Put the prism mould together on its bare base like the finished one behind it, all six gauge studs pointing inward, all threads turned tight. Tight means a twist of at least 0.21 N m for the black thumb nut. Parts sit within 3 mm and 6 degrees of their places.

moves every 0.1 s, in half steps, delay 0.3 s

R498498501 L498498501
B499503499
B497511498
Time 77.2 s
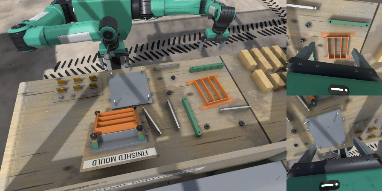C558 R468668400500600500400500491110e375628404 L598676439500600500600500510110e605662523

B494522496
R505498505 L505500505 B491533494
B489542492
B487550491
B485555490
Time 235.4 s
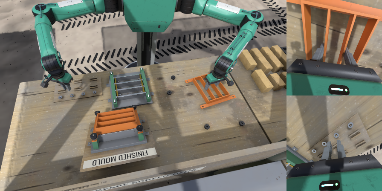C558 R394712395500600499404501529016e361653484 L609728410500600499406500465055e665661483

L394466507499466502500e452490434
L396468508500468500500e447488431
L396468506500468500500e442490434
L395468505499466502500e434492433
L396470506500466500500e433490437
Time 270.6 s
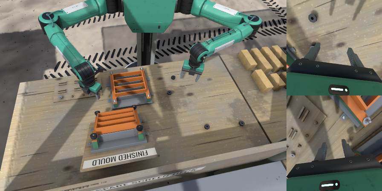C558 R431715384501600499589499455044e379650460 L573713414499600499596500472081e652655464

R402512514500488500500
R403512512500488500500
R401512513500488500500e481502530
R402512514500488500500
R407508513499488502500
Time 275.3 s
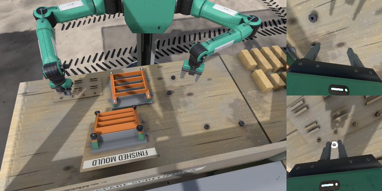C558 R393724393500600499600500494021e362656482 L573713414500600499596500472081e652655464

R602476500500476500500
R604476499500474500500e537484450
R602478498500474500500e542484448
R601478498501476498500e546486447
R601482498501476498500
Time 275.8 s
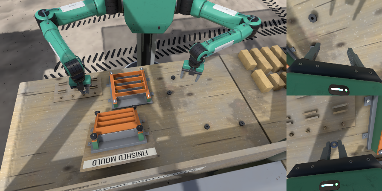C558 R419719393500600499599500516021e370653471 L573713414499600499596500472081e652655464

R600486499500474500500
R604492501500474500500
R602496498498476499500
R602496498498476499500
R602494498500474500500e573492450
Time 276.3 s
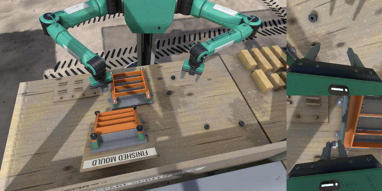C558 R450713392500600500591500542021e382650456 L573713414499600499596500472081e652655464

R602494498500474500500
R602494498500474500500
R600496499501474498500
R600496499499474498500
R596496498498476499500
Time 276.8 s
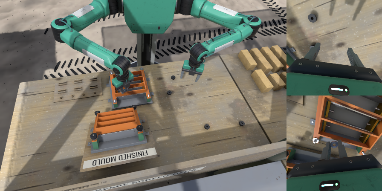C558 R479712391500600499578501563021e402648442 L573713414499600499596500472081e652656464

R590494499498478499500
R565496500500484500500
R537498502500490500500
R514498502
hold
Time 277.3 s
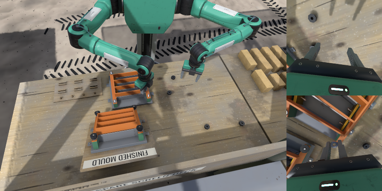C558 R507711391500600499560501580021e424649433 L574713414499600499596500472081e652656464

hold
hold
hold
hold
R497498503
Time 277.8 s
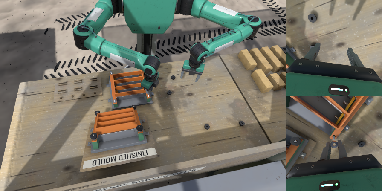C558 R512711391500600499557501582021e429649432 L574713414499600499596500472081e652656464

R495498503
hold
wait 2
R497502503
R497506503
R499514502
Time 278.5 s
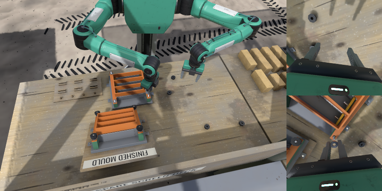C558 R512711391500600499557501582021e428649432 L574713414499600499596500472081e652656464

R499518502
R498520501
R498518501
R499516502499500498500
R499514502
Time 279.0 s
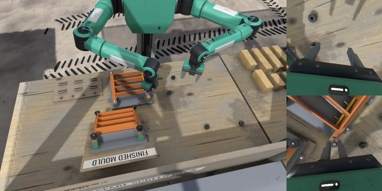C558 R512715391500600499557501582021e428651432 L574713414499600499596500472081e652656464

R498512501
R498512501
R497514503
R499516504
R499514502
